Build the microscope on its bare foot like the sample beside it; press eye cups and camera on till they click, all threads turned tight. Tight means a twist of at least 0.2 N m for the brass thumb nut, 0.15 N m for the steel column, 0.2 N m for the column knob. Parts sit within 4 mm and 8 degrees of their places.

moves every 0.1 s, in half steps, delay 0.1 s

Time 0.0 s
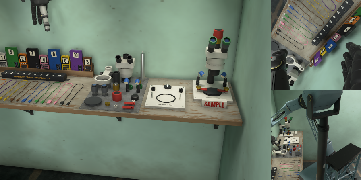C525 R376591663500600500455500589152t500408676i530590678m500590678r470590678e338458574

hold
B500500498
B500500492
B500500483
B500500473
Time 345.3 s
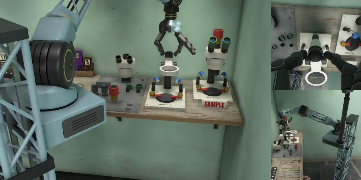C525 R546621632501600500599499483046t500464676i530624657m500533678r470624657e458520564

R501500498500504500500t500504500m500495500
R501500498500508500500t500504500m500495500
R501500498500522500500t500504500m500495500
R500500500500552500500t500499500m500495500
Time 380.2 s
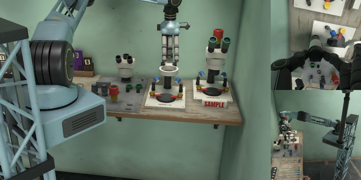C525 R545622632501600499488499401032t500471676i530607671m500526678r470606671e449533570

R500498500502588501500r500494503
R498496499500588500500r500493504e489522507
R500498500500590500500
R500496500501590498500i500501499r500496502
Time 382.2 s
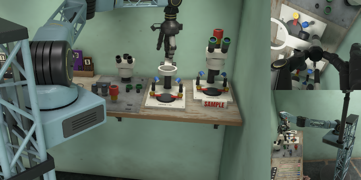C525 R545622632500600500493500600032t500471676i530603673m500526678r470595676e445549574

R501496503500562500500
R501496503500564500500
R502496501500564500500
R500496500500564500500
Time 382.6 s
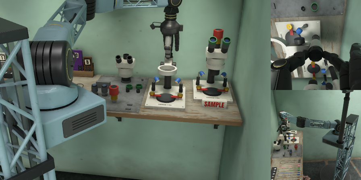C525 R545622632501600500535500593032t500471676i530603673m500526678r470595676e445550574

R502496501500562500500
R502496501500548500500
R500500500500478500500
hold
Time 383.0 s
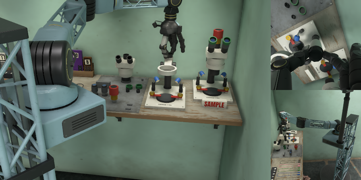C525 R545622632501600500556500583032t500471676i530603673m500526678r470595676e445550575

hold
hold
hold
R502496501500516500500
R502496501500530500500
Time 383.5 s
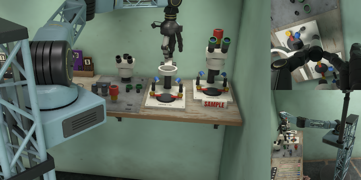C525 R545622632501600500547500588032t500471676i530603673m500526678r470595676e445550574

R502496501500524500500
hold
hold
R500500500
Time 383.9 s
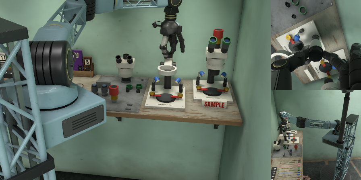C525 R545622632501600500559499581032t500471676i530603673m500526678r470595676e445550575

hold
hold
hold
R500500500500500500500
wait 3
Rt500524491i500506496m500466485
R500498500t500512496i500502499m500483494
R502496501498502499500t500499500i500501500m500499500
Ri500499500m500501500
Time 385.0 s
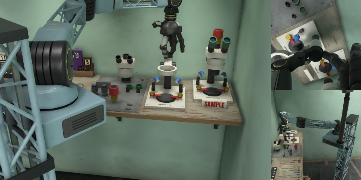C525 R545622632501600500559499581032t500470676i530604673m500526678r470595676e444550575

R502496501
R500496500499502502500t500501500m500501500
Rt500500499i500504498m500502500r500504498
Rt500496500i500506497m500506500r500507497
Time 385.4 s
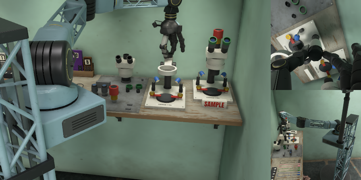C525 R545622632500600499560500580037t500467676i530603673m500528678r470595676e445550574

R500500500t500492499i500512492m500509500r500517491
Rt500487499m500511500r500520488
Rt500488500m500511500r500518488
Rt500489500i500510492m500511500r500513491
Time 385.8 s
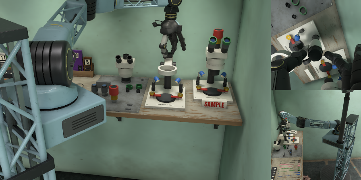C525 R545622633500600499560500580052t500461676i530612667m500536678r470610668e445550574

Rt500489500i500509492m500512500r500508494
Rt500489500i500508493m500512500
Rt500488500m500512500r500502498
Rt500488500m500512500
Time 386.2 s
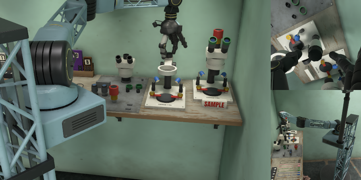C525 R545622632500600499560500580079t500448676i530619662m500550678r470624658e445550574

Rt500488500i500505496m500511500
Rt500488500m500511500r500503497
Rr500504496
Rt500495500
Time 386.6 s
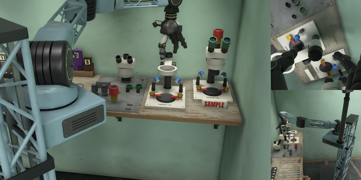C525 R545622632500600499560500580110t500432676i530624658m500565679r470621660e445550574

hold
Rr500503497
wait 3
Rr500503497
hold
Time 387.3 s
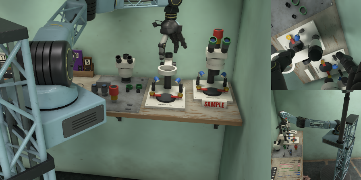C525 R545622632500600499560500580115t500430676i530625657m500568679r470620661e445550574

R500488500
R500472500r500503497
R492452499500492500500
R478438496500480500500r500503497
R453446494500458500500r500503497
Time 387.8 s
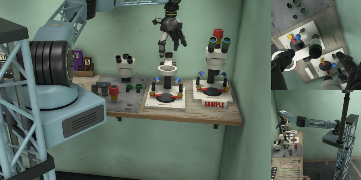C525 R545617632500600499558500581115t500430676i530625657m500568679r470619662e445548574

R428470488500438500500r500503497
R411498488500424500500r500503497
R406514489500418500500
R407520498497416501500r500505496
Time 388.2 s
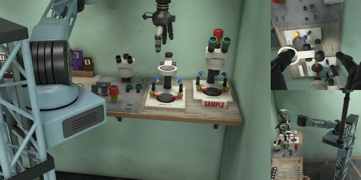C525 R532610631500600500523500597115t500429676i530625657m500568678r470616664e432540573

R411522510497416501500r500506495e429496489
R413522528497416501500
R415522541500416500500r500505496
R417520559500416500500r500505496
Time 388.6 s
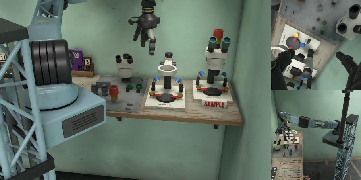C525 R512615634500600500459500591115t500429676i530625657m500568678r470619662e415538570

R419522575500416500500r500505496
R423526589499416502500r500503497
R425534594500416500500
R435544585502426501500
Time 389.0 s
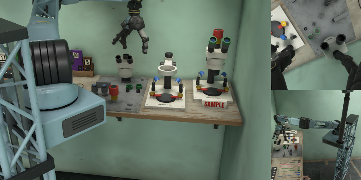C525 R496620649500600499415501552115t500429676i530625657m500568678r470623658e413541570

R444558571502440501500
R466558545502462501500
R486548520502482501500
R499528504
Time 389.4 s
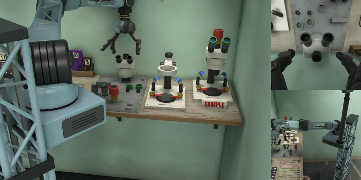C525 R487630662501600498402501519115t500429676i530625657m500568678r470624657e415547572

R503512499
hold
hold
hold
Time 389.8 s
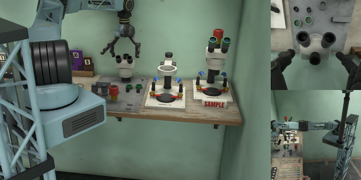C525 R486633662501600499401501517115t500429676i530625657m500568678r470624657e415549572

hold
R500500500
R499510497500498500500
R500524496
R500538496
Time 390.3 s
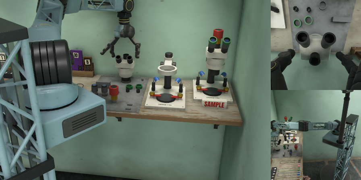C525 R486636662501600499401501516115t500429676i530625657m500568678r470624657e415550572

R501544498502500501500
R500540500
R500528500
R501514498
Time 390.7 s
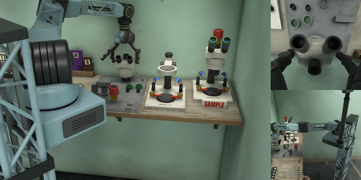C525 R486643662500600500401500516115t500429676i530625657m500568678r470624657e415553573

hold
hold
hold
R500500500t500504500m500498500
Rt500505500m500496500
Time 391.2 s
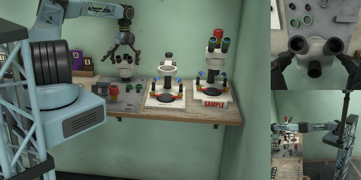C525 R486644662500600500401500516115t500430676i530625657m500568678r470624657e415553573

hold
Rt500503500m500496500
Rt500502500m500496500
Rt500502500m500496500
Rt500503500m500496500
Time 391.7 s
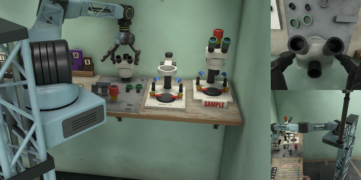C525 R486644662500600500401500516106t500434676i530625657m500563678r470624657e415553573

Rt500504500m500496500
Rt500499500m500496500
Rt500506501i500499501m500490500r500499501
Rt500521500i500496504m500468497r500494505
Rt500537497i500493506m500448489r500493506
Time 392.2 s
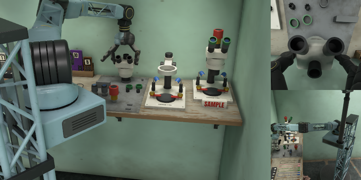C525 R486644662500600500401500516100t500436676i530624657m500559678r470624657e414553573

R501490498t500540495i500491507m500442485r500492506e497504501
R500474500t500542493i500491507m500440483r500492506e496496499
R506450489i500494505r500492506e493476495
R514420469i500497502r500492505e487446489
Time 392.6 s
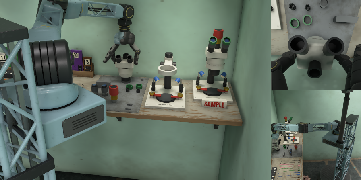C525 R486641661500600500401500516097t500438676i530610669m500558678r470613666e414553573

R527412444r500492505
R533410427i500498501r500492505
R539422418i500497502r500492505
R539430412i500496502r500492505
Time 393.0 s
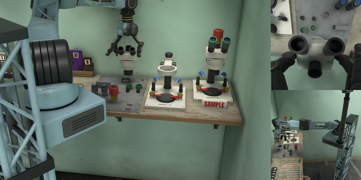C525 R492625648500600501401500516096t500438676i530607670m500558678r470603672e409539569

R542438409
R545440408
R546440408i500496502
R548438411i500495503e499458485
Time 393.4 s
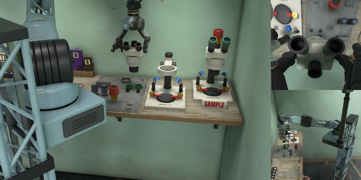C525 R500615632500600501401500516096t500438676i530604672m500558678r470598675e407531566

R552436417e507462488
R557434421e516458487
R562430425
R566426430
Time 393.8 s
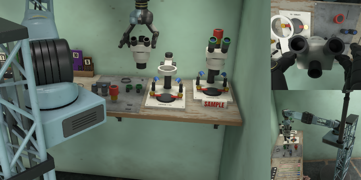C525 R510604616500600501401500516096t500438676i530599675m500558678r470598676e407522563

R568424442
R573424452
R579432459
R584446463
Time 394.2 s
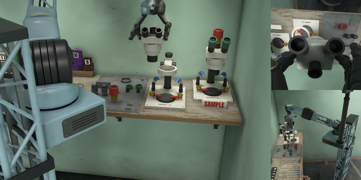C525 R526589604500600500401500516096t500438676i530599675m500558678r470598676e419512560

R576484468
R560532475500500500500
R538572484
R520588492
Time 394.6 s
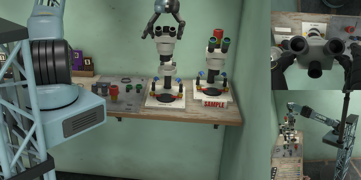C525 R538594599499600500401499516096t500438676i530599675m500558678r470598676e429514562

R508576496e503540520
R501552496
R501526498
hold
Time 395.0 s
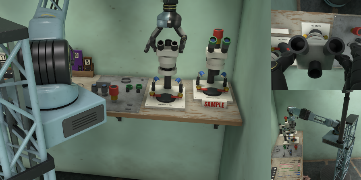C525 R539607598500600500401500516096t500438676i530599675m500558678r470598676e430520565

hold
hold
hold
hold
hold
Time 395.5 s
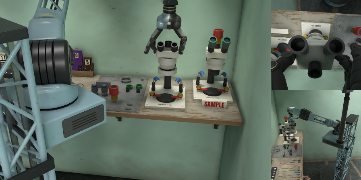C525 R539607598500600500401500516096t500438676i530599675m500558678r470598676e430520566

R499492497
hold
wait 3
R501494498
R503496497502500501500
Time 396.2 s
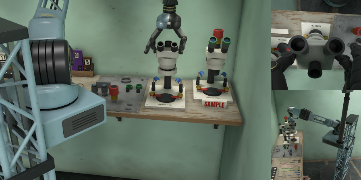C525 R539607598500600500401500516096t500438676i530599675m500558678r470598676e430520565

R503500497
R501502498
R498504499
R498504499
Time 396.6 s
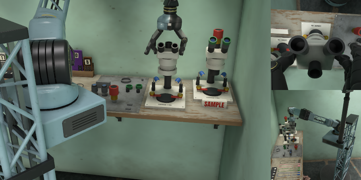C525 R540608598500600501401499516096t500438676i530599675m500558678r470598676e430520566

R501504498
R501504498
R500504500
R498504499
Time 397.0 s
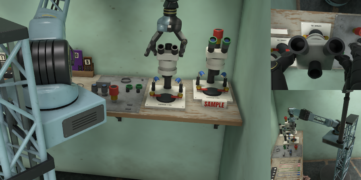C525 R540610598500600501401499516096t500438676i530599675m500558678r470598676e430521566

R500504500
R499504497
R501504498
R501504498
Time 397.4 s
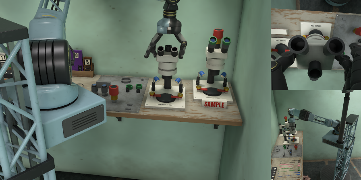C525 R540612598500600501401499516096t500438676i530599675m500558678r470598676e430522566

R500502500
R500502500
hold
R499496497
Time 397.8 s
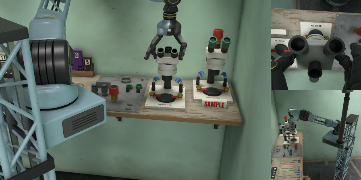C525 R540614598500600501401500516096t500438676i530599675m500558678r470598676e431523567

hold
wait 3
R500500500t500531497m500453491
Rt500511500m500483499
Rt500499500m500500501
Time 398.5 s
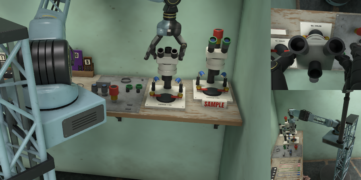C525 R540614598500600501401500516098t500437676i530599675m500558678r470598676e430523567

Rm500501500
hold
Rt500499500m500499500
Rt500498500m500502500
Rt500497501
Rm500502500
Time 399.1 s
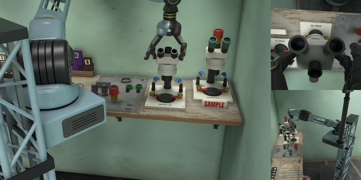C525 R540614598500600501401499516105t500433676i530599675m500562679r470598676e430523567

Rt500498500i500506497m500502500r500506497
R501498498t500497500i500514491m500505500r500515491
R501486498i500518488r500519487
R501472498t500498499i500515489r500517488
R500454500i500511491r500512490
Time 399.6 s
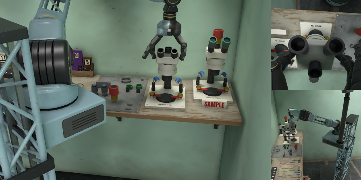C525 R540613598500600501401500516112t500431677i530614666m500566679r470613666e430522566

R500444500i500508493r500508494
R500450500
R501466498r500503497
Rr500501499
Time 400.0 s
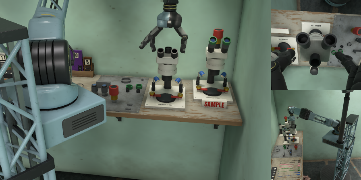C525 R540604598500600501401500516114t500430676i530623658m500567679r470623658e430518565

R500496500
R500500500
hold
hold
hold
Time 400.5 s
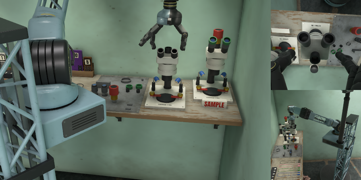C525 R540602598500600501401500516113t500430676i530624657m500567679r470625657e430517564

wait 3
R498484499t500504500m500498499
R492466499t500507500m500494499
R465444498500498500500t500510500m500491500
R431438496500496500500t500510500m500490500e437466475
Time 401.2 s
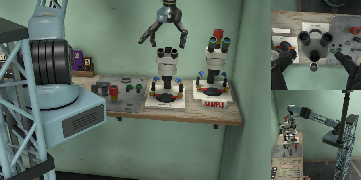C525 R537596598500600501401499516102t500436676i530624657m500561678r470624657e428514562

R395452496500494500500t500508500m500489500e405470469
R376478495498492499500t500506500m500489500
R368504494498492499500t500506500m500489500
R366520493498492499500t500507500m500489500
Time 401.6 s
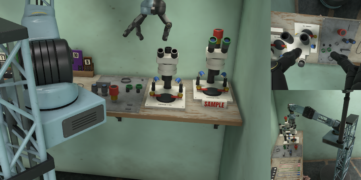C525 R514591597500600501401500511081t500444676i530624657m500548678r470624657e407509556

R370536495497494501500t500508500m500495500
R376550495497494501500t500509500m500495500
R389570495497494501500t500510500
R400586495499494502500i500498502m500486498r500498502e421534477
